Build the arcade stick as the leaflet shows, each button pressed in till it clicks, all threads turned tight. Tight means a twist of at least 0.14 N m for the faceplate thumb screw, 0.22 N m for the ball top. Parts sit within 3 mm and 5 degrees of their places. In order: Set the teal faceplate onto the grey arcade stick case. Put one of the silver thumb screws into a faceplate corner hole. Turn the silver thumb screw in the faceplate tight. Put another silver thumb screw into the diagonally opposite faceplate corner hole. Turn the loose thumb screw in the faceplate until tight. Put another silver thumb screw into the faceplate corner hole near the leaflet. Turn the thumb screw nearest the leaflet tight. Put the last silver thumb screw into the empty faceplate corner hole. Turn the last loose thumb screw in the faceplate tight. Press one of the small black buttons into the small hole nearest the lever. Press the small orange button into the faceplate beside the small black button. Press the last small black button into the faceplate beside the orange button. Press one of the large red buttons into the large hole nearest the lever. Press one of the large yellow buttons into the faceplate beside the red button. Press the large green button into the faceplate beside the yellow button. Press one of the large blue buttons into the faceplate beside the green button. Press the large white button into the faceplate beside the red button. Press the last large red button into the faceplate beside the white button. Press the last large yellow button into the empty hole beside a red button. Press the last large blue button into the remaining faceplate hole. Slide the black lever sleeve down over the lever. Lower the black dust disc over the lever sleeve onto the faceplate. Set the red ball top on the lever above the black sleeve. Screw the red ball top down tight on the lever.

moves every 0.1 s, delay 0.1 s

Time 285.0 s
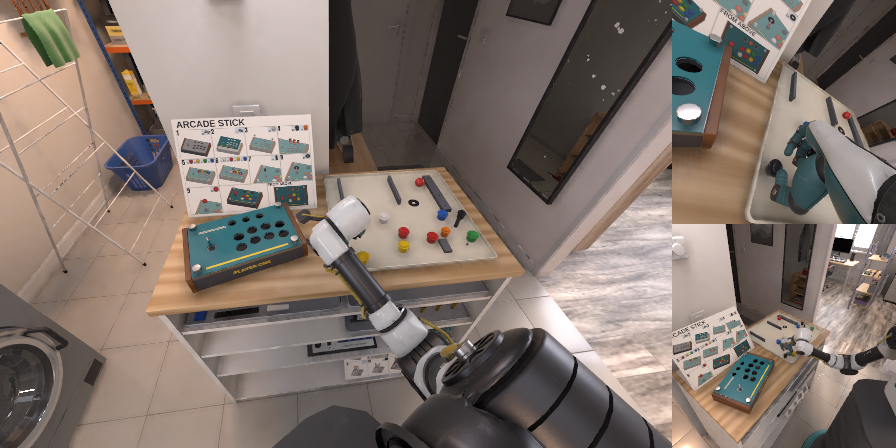C543 R508642380500600500512500599011t517528606i518566607m506543574r490540566l478539560e544628295 E462542

R499512499
hold
R499501499
hold
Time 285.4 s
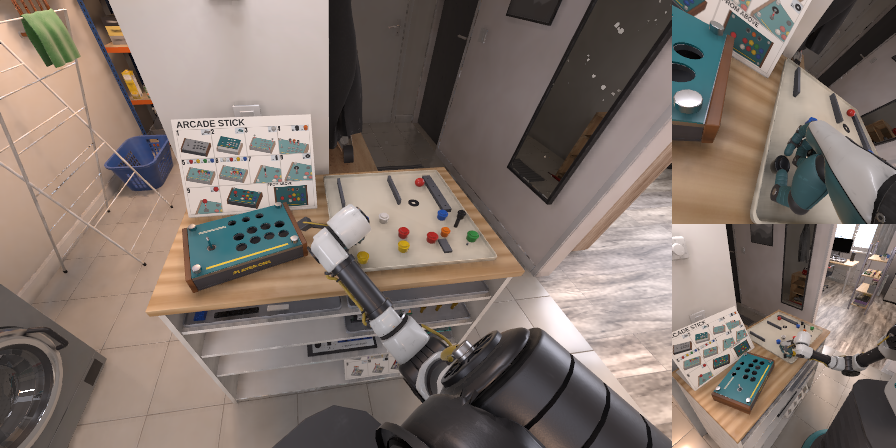C543 R508646380500600500512500599011t517528606i518566607m506543574r490540566l478539560e544629292 E462542

Rt500504501i500496501
hold
Rt500504500i500495500
Rt500500499i500499499
Rt501501498i501497498m500500499r500500499l501500499
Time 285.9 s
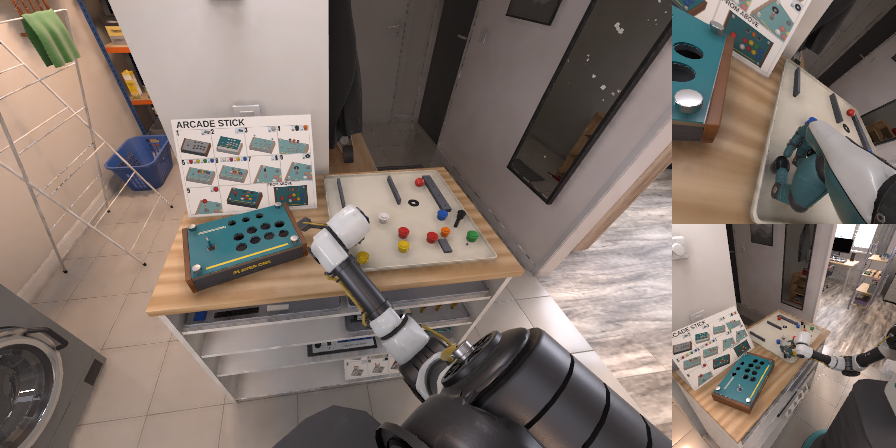C543 R508646380500600500512500599007t517531607i518563608m506543574r490540566l478539560e544629292 E462542

Rt501502498i501496498m500500497r500500497l501500497
Rt501503499i501495499
Rt500504499i500495499m500500497r500500497
Rt500503499i500497499m500500497r500500497l501500497
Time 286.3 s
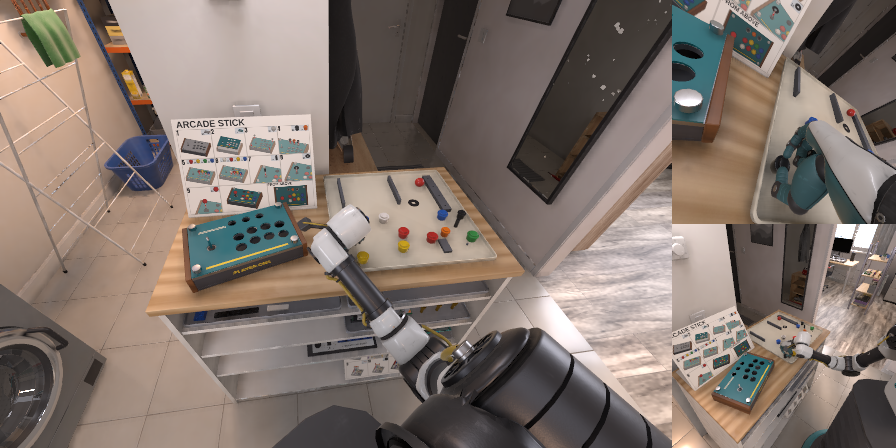C543 R508646380500600500512500599005t518532605i518561607m506543572r490540564l479539557e544629292 E462542

Rt500502499i500498499m500500497
Rm500500497r500500497l500501498
Rm500501498r499501498
hold
R499499500
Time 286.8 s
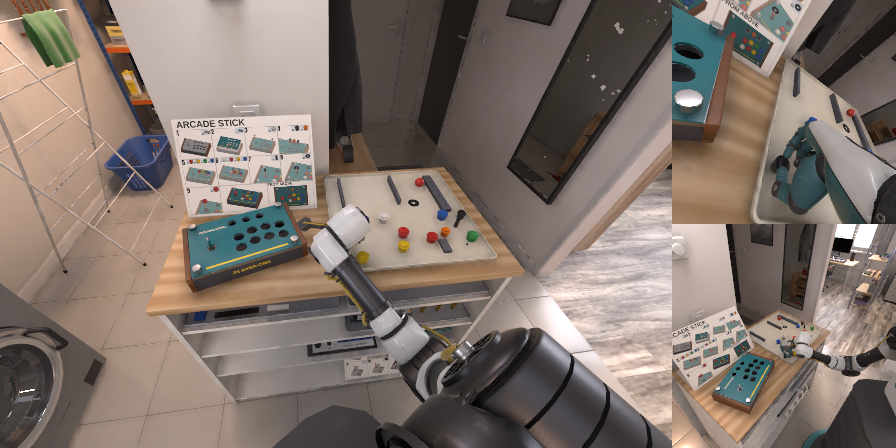C543 R508646380500600500512500599005t518532606i518561608m506544567r490541560l479540554e544629293 E462542

R499500500
hold
Rm500500501r500501500
Ri501497499
Rt500502499i501496499m500500499r500501499l500501499
R500497499t500503499i501495498m500500498r500501498l500501498
R499484499t500504499m500500497r500501497
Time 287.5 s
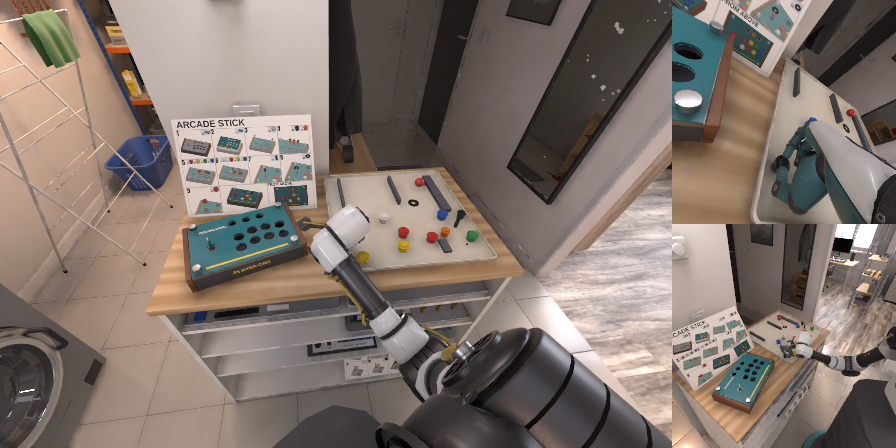C543 R508646380500600500512500599005t518532606i518561607m506544567r490542560l479540554e544629293 E462542

R498469500500498500500t500503498m500500497l500501498
R490461502501492500500t500502499i500497499l500500499
R480463503500486500500t500501499i500498499m500500501r500500501l501500501
R467469506500482500500m500500503r500499502l501499502
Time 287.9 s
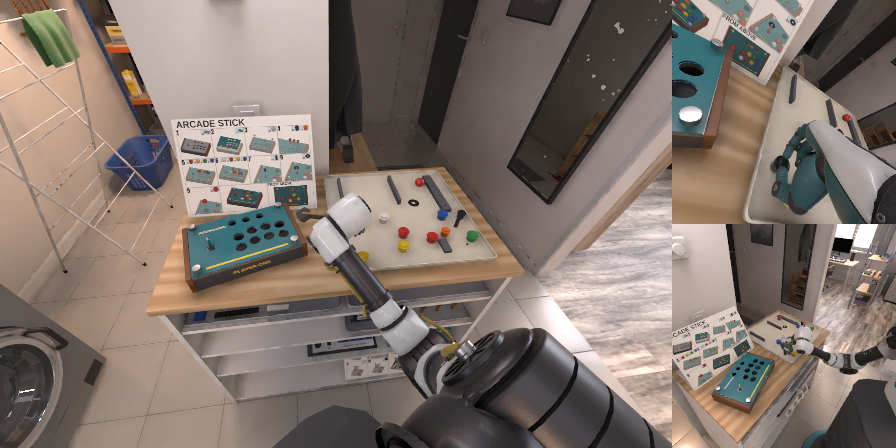C543 R507637381500600500509500600005t518532606i518561608m506544564r490542557l478542552e544627296 E462542

R457476508500481500500
R450483509500482500500m500500502r500499502
R447486510500483500500
R446488511500484500500
